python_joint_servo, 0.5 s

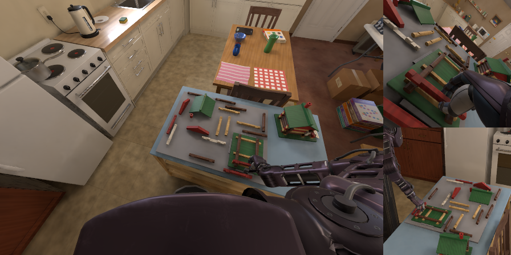R joints 47 69 -123 109 -19 -53 134, 278 -333 881, -4 2 -100, 93 -36 -4, 13, tips 12 26 104, 20 51 105, 6 52 105, -8 36 47, -18 35 42. Torso joints 881. Base. Head -2 60. Camera 117 -6 1586, 50 -2 -86, -4 -100 0
arm.servo_j([0.812, 1.206, -2.151, 1.899, -0.324, -0.929, 2.346])
arm.gripper.move(0.013)
arm.move_thumb(0.012, 0.026, 0.104)
arm.move_index(0.020, 0.051, 0.105)
arm.move_middle(0.006, 0.052, 0.105)
arm.move_ring(-0.008, 0.036, 0.047)
arm.move_little(-0.018, 0.035, 0.042)
torso.move(0.881)
base.move(0.000, 0.000, 0.000)
head.move(-0.043, 1.042)

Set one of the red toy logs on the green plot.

arm.servo_j([0.800, 1.177, -2.143, 1.856, -0.294, -0.908, 2.357])
arm.gripper.move(0.000)
arm.move_thumb(0.014, 0.039, 0.100)
arm.move_index(0.019, 0.043, 0.103)
arm.move_middle(0.005, 0.047, 0.103)
arm.move_ring(-0.008, 0.036, 0.046)
arm.move_little(-0.018, 0.035, 0.043)
